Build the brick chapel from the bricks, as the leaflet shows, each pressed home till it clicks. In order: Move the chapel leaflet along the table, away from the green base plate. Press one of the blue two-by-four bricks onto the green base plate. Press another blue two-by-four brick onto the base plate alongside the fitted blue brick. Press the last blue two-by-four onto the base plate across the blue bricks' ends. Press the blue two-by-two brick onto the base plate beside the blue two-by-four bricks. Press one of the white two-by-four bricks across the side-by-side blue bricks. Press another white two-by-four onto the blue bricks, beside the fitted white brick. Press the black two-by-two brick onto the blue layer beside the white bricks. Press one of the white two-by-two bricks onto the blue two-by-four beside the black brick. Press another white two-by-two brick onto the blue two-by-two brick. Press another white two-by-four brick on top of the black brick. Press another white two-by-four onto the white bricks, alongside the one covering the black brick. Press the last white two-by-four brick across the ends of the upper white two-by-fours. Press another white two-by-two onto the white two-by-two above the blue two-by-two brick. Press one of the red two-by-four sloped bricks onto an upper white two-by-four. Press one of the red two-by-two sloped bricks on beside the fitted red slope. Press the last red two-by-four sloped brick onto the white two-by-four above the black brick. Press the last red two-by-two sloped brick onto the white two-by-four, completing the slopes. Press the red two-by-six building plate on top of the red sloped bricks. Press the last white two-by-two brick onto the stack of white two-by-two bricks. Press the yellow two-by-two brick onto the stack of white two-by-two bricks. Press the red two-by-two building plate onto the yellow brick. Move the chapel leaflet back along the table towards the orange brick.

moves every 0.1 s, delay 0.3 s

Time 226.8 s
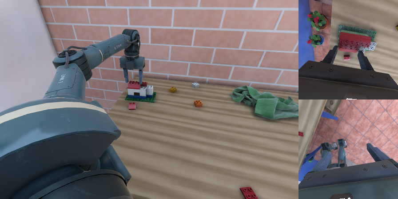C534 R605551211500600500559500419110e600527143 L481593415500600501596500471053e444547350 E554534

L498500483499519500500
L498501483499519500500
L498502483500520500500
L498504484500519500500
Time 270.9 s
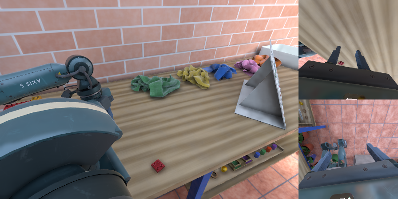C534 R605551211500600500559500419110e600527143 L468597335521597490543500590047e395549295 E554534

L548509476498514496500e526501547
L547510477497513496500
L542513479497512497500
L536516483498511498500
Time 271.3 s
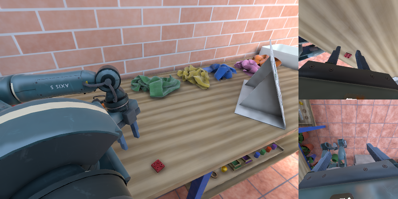C534 R605551211500600500559500419110e600527143 L488602325522596483561500579047e402550313 E554534

L522517489499508498500
L509515495499505499500
L502509499
hold
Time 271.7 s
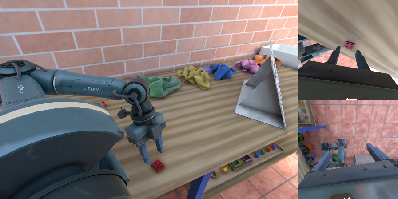C534 R605551211500600500559500419110e600527143 L505608316522594476574500567047e417549333 E554534

hold
L500500501
L500501501
L501506500500501499500
L502511499
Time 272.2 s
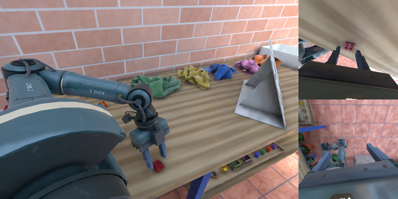C534 R605551211500600500559500419110e600527143 L506611315522594474576500565047e420549336 E554534

L502512499
L500511500
hold
L500502500
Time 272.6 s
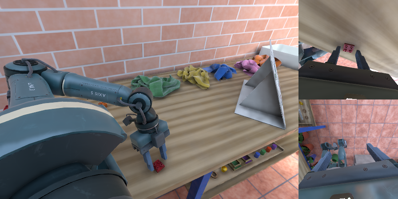C534 R605551211500600500559500419110e600527143 L507615315522594474576500564047e421549337 E554534

hold
L500500500500500500460
L500500500500500500460
L500500500500500500460
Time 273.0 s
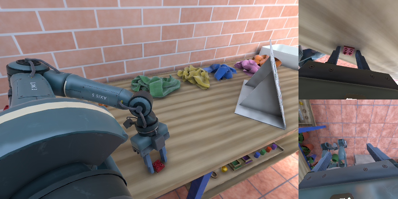C534 R605551211500600500559500419110e600527143 L507616315522594474576500565047e422549337 E554534

hold
hold
hold
hold
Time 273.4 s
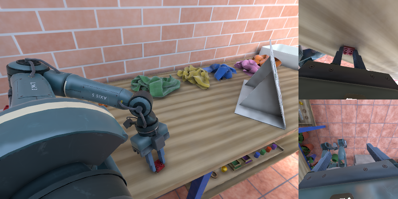C534 R605551211500600500559500419110e600527143 L507616315522594474576500564031e422549337 E554534

hold
L490488505500496500500
L478478511500492500500
L464479517500489500500e458499456
L455486521500487500500e456500444
L451489523500485500500e462500439
L450490524500485500500e471501443
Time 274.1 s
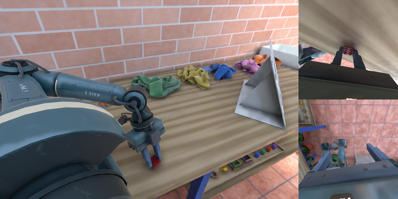C534 R605551211500600500559500419110e600527143 L503612317524594475572500569031e415548331 E554534

L450490524500486501500e479501449
L450490524500486501500
L450489524500485501500
L450489523500485500500e495499467
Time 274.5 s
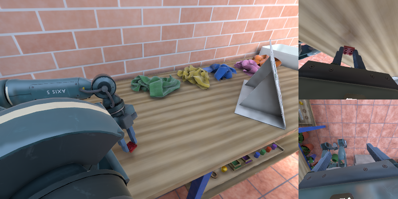C534 R605551211500600500559500419110e600527143 L480606329530594482554499584031e397549300 E554534

L451489524500486500500e496500473
L451490524500486500500e498499480
L451490524500486501500e499499488
L450489524500485501500e499499490
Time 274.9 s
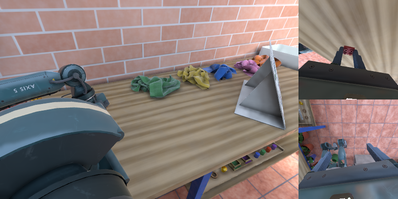C534 R605552211500600500559500419110e600528143 L458601339533594488534500594031e393548285 E554534

L450489524500485501500e500496496
L451490524501486500500e500497499
L451490525501486500500e500497503
L451490524500485501500e501493510
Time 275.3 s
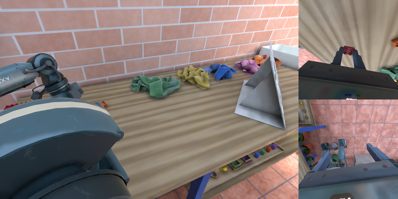C534 R605552211500600500559500419110e600528143 L436597350535594496512500599031e393547281 E554534

L451490524500485501500e501495513
L451489525500485501500
L451490525500486500500
L451491524500486500500
